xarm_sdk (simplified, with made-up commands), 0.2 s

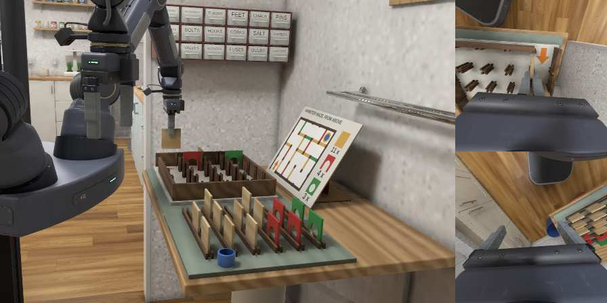R 321 -229 1125, 0 0 -100, 0 100 0, 110. L 139 604 955, 0 0 -100, -45 89 0, 5. Base. Camera 676 -943 1265, -20 95 -22, 98 22 4
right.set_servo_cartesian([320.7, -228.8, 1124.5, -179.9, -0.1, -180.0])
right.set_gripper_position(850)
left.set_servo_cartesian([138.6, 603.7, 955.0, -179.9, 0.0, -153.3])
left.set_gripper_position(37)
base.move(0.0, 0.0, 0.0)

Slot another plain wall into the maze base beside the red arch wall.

right.set_servo_cartesian([320.8, -228.8, 1124.4, -180.0, -0.1, -180.0])
left.set_servo_cartesian([136.8, 606.7, 947.6, -179.9, -0.2, -151.9])
left.set_gripper_position(0)
base.move(-0.3, 0.0, 0.0)
